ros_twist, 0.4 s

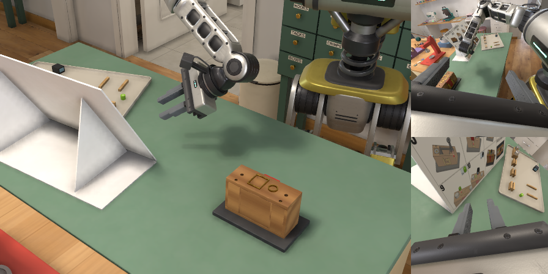R 410 -383 121, 8 -81 -58, -77 -43 48, 30. L 268 106 363, 9 -96 -25, -92 1 -38, 110. Base. Camera 1322 32 734, -78 -27 -57, -33 94 0

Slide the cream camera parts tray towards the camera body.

right_twist: {linear: {x: -0.090, y: -0.096, z: -0.024}, angular: {x: 0.38, y: 0.05, z: 0.61}}
right_gripper: {position: 0.027}
left_twist: {linear: {x: 0.000, y: 0.000, z: 0.000}, angular: {x: 0.00, y: 0.00, z: 0.00}}
left_gripper: {position: 0.110}
cmd_vel: {linear: {x: 0.000, y: 0.000}, angular: {z: 0.000}}
